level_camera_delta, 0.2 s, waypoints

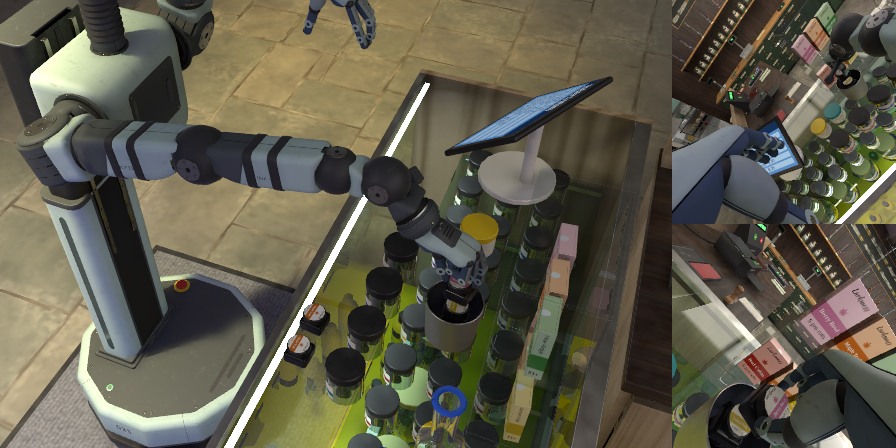R 184 844 700, 16 98 -8, 88 -18 -45, 21, tips 12 17 104, 12 62 105, 5 38 53, -8 36 47. L -2 627 1023, 0 100 0, -93 0 38, 81, tips 13 10 103, 18 -89 104, 3 -89 105, -11 -90 102. Camera 975, 0 72 69, 100 0 0

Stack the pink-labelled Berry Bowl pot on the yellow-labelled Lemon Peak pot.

R499499499500500500486t501511498i501489498m500500500r500499501 L499500499500500500500
